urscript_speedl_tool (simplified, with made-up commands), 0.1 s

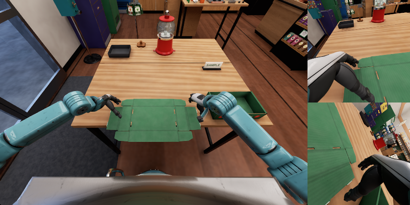R 238 525 349, 23 97 10, -39 -1 92, 88, tips 16 -5 125, 21 98 125, 4 98 125. L -187 509 333, 53 84 -3, 28 -22 -94, 96, tips 15 12 123, 21 -106 124, 3 -104 126. Base. Head 0 54. Camera 1423, 0 81 59, 100 0 0

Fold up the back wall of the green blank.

right: speedl(in_tool([0.026, 0.072, -0.037, 0.27, 0.61, 0.25]), a=5)
right: rq_move(34)
right: set_thumb([0.000, 0.044, 0.000])
right: set_index([-0.002, -0.031, 0.005])
right: set_middle([0.000, -0.026, 0.000])
left: speedl(in_tool([0.051, 0.048, 0.002, 0.31, 0.00, 0.32]), a=5)
left: rq_move(0)
left: set_thumb([0.000, 0.000, 0.000])
left: set_index([0.000, 0.000, 0.000])
left: set_middle([0.000, 0.000, 0.000])
set_base([0.000, 0.000, 0.00])
set_head([0.00, 0.00])
